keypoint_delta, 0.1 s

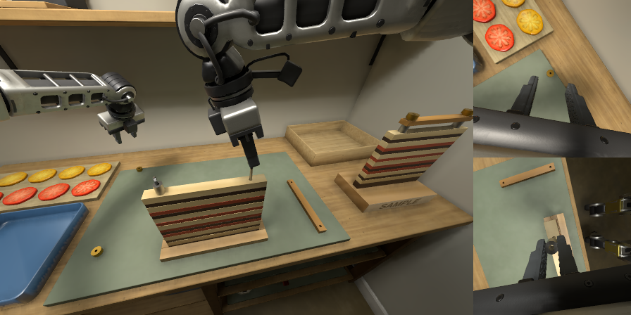R 30 189 248, 29 96 5, 15 0 -99, 17. L -395 286 492, -43 85 29, 56 0 83, 42. Base. Head 0 38. Camera 502, 0 61 79, 100 0 0

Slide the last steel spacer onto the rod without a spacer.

R500506500502500483497500516 L500500500 B500500500
